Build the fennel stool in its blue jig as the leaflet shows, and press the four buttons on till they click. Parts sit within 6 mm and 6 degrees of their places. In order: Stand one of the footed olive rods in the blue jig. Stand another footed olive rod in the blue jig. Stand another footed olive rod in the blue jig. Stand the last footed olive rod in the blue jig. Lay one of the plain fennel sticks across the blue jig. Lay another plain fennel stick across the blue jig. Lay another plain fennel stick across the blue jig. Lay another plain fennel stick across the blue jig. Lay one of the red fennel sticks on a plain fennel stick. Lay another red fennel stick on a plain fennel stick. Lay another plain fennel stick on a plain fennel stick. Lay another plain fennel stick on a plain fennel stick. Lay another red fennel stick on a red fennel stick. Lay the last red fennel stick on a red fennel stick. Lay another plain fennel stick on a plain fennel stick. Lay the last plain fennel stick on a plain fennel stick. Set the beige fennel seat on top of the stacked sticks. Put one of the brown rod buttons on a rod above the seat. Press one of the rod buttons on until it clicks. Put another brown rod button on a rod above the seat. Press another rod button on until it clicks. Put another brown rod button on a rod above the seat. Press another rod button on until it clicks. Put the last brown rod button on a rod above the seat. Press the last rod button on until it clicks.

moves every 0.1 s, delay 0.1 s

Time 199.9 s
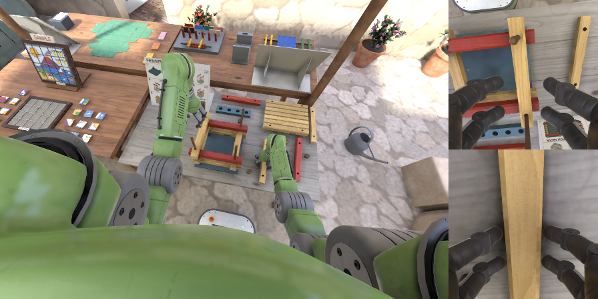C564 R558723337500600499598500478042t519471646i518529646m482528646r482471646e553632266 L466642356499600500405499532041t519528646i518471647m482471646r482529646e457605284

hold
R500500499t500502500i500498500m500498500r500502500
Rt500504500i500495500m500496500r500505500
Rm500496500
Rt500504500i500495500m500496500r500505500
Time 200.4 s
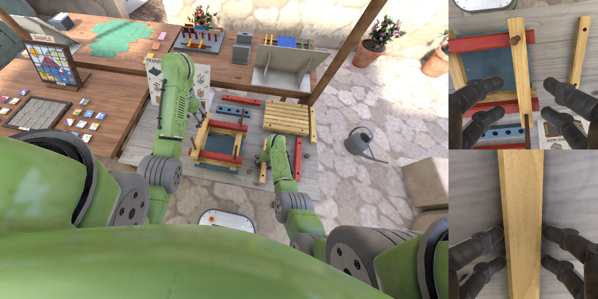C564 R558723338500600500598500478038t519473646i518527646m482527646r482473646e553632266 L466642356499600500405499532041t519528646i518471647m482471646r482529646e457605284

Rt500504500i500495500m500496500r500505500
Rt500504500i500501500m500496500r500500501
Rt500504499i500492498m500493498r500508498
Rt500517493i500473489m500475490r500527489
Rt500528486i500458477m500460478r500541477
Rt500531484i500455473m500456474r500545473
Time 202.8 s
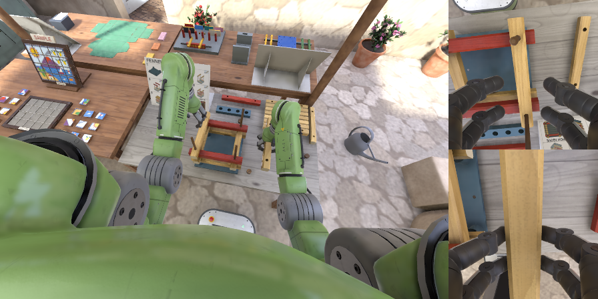C564 R550668340500600501598501480027t519479645i518522646m482522646r482479646e551619262 L466642356499600500405499532041t519528646i518471647m482471646r482529646e457605284

R466458509
R463459511500499500500
R461462511
R458469512
R457477513
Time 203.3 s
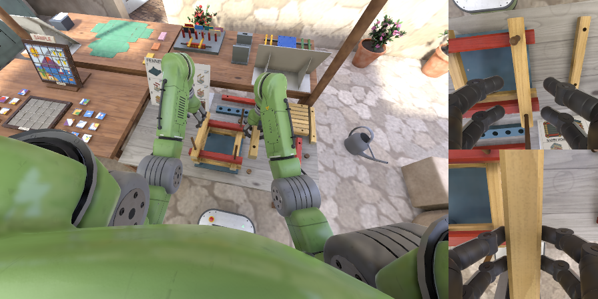C564 R532647345500600501598500481027t519479645i518522646m482522645r482479646e545608271 L466642356499600500405499532041t519528646i518471647m482471646r482529646e457605284

R462487511
R472495508
R486499503
R496499500
hold
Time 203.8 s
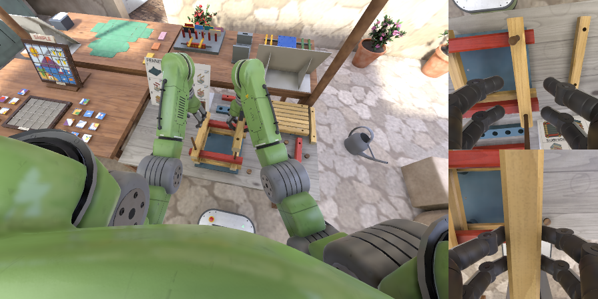C564 R517643350500600500598500481027t519479645i518522646m482522645r482479646e539602279 L466642356499600500405499532041t519528646i518471647m482471646r482529646e458605284

hold
hold
hold
R501507500501500500500
R501513500502500499500
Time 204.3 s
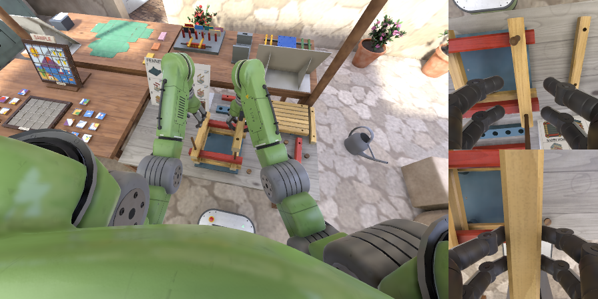C564 R517643350500600501598500481027t519479645i518522646m482522645r482479646e538603279 L466642356499600500405499532041t519528646i518471647m482471646r482529646e458605284

R501513499
R501508499
R501507498501500500500
R501506498
R500503498
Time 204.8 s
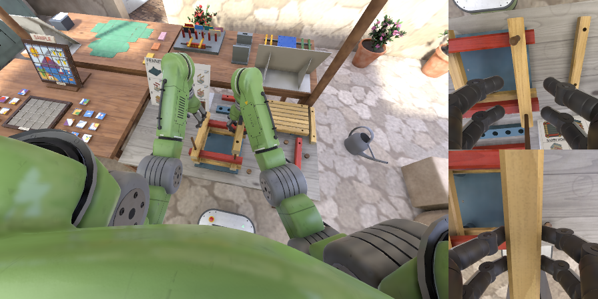C564 R517649350501600503598500481027t519479645i518522646m482522645r482479646e538607278 L466642356499600500405499532041t519528646i518471647m482471646r482529646e458605284

hold
hold
hold
R501515499
R501532499
R501547498
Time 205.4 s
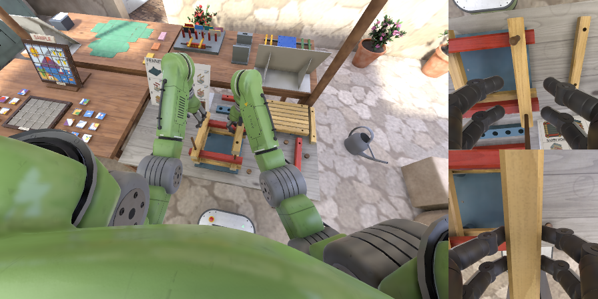C564 R517651351501600503598500481027t519479645i518522646m482522645r482479646e538609277 L466642356499600500405499532041t519528646i518471647m482471646r482529646e458605284

R500553498
R500554498
R500548498501499500500
R501536498
R501523498
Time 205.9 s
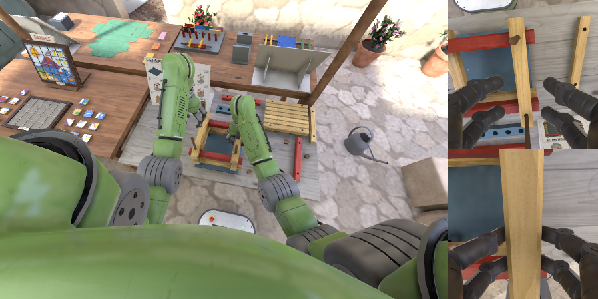C564 R517675350501600502598499481027t519479645i518522646m482522645r482479646e539621275 L466642356499600500405499532041t519528646i518471647m482471646r482529646e458605284

R500511499
hold
hold
hold
Rt499516494i500475490m500476490r500524490 L486500499
